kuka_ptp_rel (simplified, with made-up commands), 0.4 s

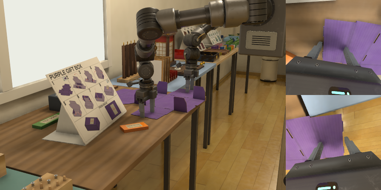R joints 82 30 -120 88 -53 -4 -37, 518 -250 15, 0 7 -100, 8 -99 -7, 70. L joints 84 28 -123 88 -50 -2 -35, 520 242 16, 0 -7 -100, -9 -99 6, 70. Torso joints 769. Base. Camera -261 1598 546, 49 -83 -27, -86 -51 0

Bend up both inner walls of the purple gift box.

R: PTP_REL {A1 -0.31, A2 -0.78, A3 0.21, A4 -0.34, A5 -0.07, A6 -0.14, A7 0.47}
L: PTP_REL {A1 -0.34, A2 -0.96, A3 0.28, A4 -0.33, A5 -0.20, A6 -0.21, A7 0.66}
SET_base({forward 0.0, left 0.0, turn_left 0.05})
